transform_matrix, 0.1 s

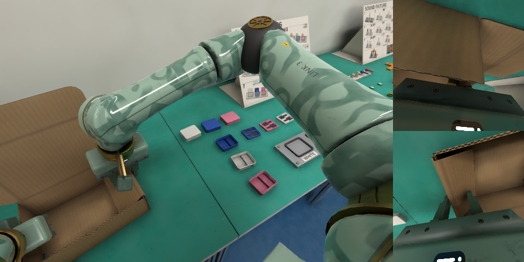R 502 -64 64, 18 8 -98, 0 100 8, 39. L 511 147 24, 57 0 -82, 0 100 1, 3. Base. Camera 188 -49 467, 57 -44 -69, -61 -79 0
right matrix: -0.983 -0.001 0.185 0.502 0.013 0.997 0.077 -0.064 -0.184 0.078 -0.980 0.064; gripper: 0.039
left matrix: -0.825 0.003 0.565 0.511 0.006 1.000 0.003 0.147 -0.565 0.005 -0.825 0.024; gripper: 0.003
base: 0.000 0.000 0.000

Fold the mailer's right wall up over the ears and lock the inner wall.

right matrix: -0.937 0.021 0.348 0.512 0.010 0.999 -0.034 -0.069 -0.349 -0.029 -0.937 0.045; gripper: 0.029
left matrix: -0.819 0.005 0.573 0.510 0.010 1.000 0.006 0.146 -0.573 0.010 -0.819 0.017; gripper: 0.000
